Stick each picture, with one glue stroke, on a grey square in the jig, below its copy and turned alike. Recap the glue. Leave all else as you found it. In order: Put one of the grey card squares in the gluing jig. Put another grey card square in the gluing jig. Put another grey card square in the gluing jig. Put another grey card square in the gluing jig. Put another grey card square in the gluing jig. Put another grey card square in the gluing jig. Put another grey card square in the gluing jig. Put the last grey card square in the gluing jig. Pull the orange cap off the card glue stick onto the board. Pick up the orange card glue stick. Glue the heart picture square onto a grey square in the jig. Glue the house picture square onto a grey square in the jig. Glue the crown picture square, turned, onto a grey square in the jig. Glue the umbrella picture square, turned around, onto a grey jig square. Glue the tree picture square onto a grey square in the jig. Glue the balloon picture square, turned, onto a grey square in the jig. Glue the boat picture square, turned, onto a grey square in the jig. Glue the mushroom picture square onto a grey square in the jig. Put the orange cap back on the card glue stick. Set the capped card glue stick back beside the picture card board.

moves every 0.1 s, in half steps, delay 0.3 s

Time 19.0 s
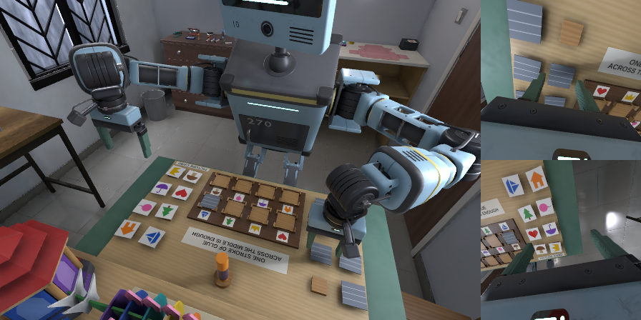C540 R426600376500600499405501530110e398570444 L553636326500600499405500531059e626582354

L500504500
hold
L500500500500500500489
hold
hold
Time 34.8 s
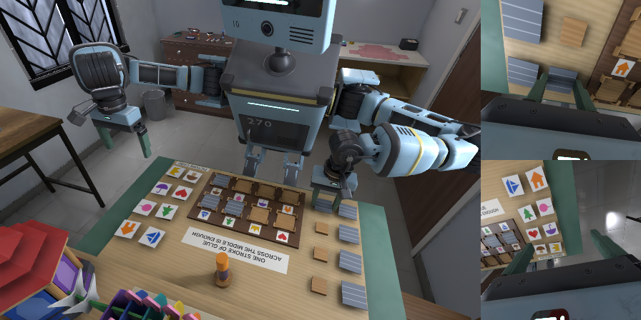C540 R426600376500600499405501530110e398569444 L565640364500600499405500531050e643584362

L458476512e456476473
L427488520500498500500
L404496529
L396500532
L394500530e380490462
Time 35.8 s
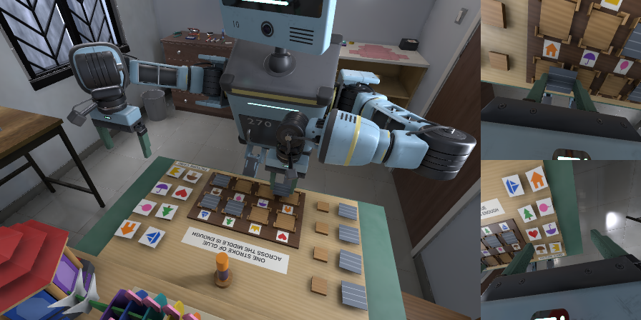C540 R426600376500600499405501530110e398569444 L531634375500600499405500530049e607577349

L425500522
L449500514
L473500507
L489500503
L497500500500498503500
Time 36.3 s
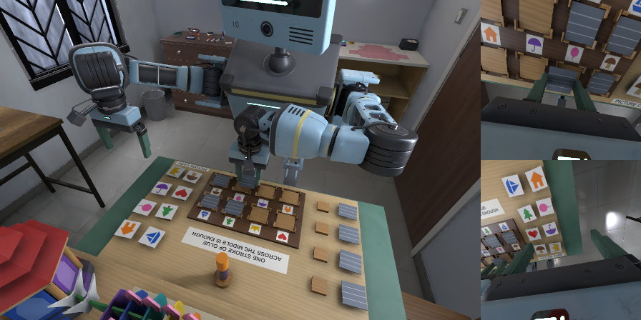C540 R426600376500600499405501530110e398569444 L507634382500600499405500530049e579576351

hold
hold
hold
hold
L501508499
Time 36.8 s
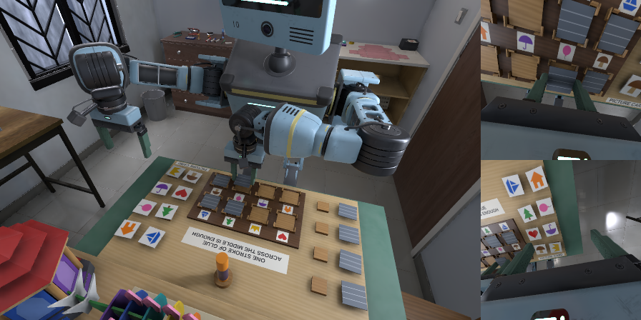C540 R426600376500600499405501530110e398569444 L505634383499600499404499529049e576576351

L501518499
L500524500
L500526500
L500518500
L500510500500500500509
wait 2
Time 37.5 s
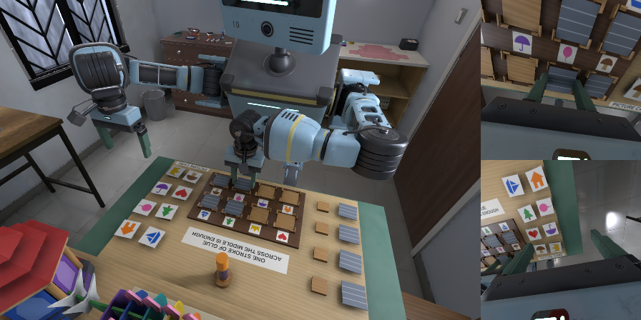C540 R426600376500600499405501530110e398569444 L505638383499600499404499529049e576579351

hold
L500498500
L500492500
L501484499
L503474494
L508468489
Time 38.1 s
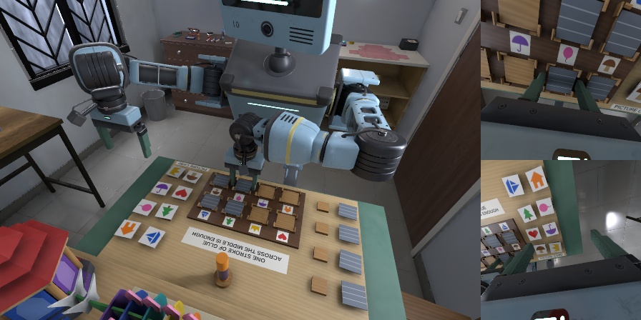C540 R426600376500600499405501530110e398569444 L505640383499600499404499529058e575580351

L527476465e535484496
L546490439e562492491
L560498422e583502490
L566500416e585504494
L569502413
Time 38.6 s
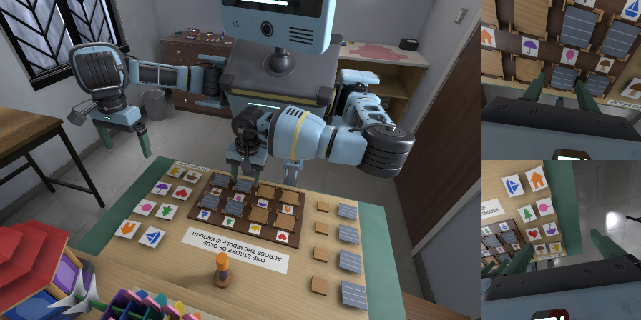C540 R426600376500600499405501530110e398569444 L507634379499600499404499529058e580577350

L569502413500498497500
L569502411
L569502411
L567502412
L567500412e551502511
